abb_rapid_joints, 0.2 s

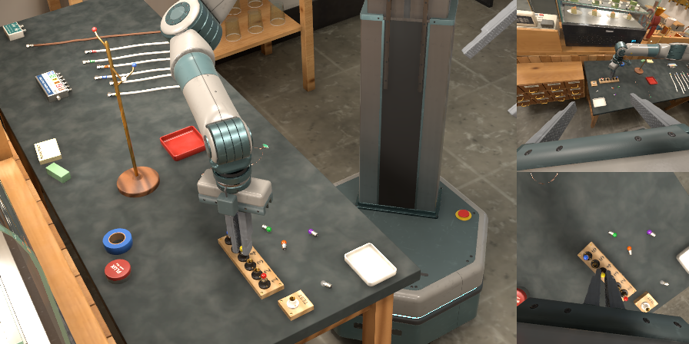R joints 61 23 -68 61 -118 86 40, 726 -209 845, -1 0 -100, 10 99 0, 10. L joints 52 44 -21 109 -90 89 2, 624 215 1207, 28 -68 -68, -77 -58 26, 128. Torso joints 818. Camera 1711 186 1898, -73 -26 -64, -27 96 -8
T_ROB_R: MoveAbsJ [61.0,22.6,-67.6,61.4,-117.9,86.0,40.5], vmax, fine, tool0;
T_ROB_R: g_MoveTo 9.6;
T_ROB_L: MoveAbsJ [51.7,44.5,-21.5,109.4,-89.5,89.2,1.8], vmax, fine, tool0;
T_ROB_L: g_MoveTo 128.0;
Set_torso [818.2];

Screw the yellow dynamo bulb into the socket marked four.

T_ROB_R: MoveAbsJ [58.5,21.8,-61.9,62.0,-122.5,88.4,74.0], vmax, fine, tool0;
T_ROB_R: g_MoveTo 7.1;
T_ROB_L: MoveAbsJ [51.8,44.4,-21.5,109.4,-89.5,89.3,1.8], vmax, fine, tool0;
Set_torso [817.4];
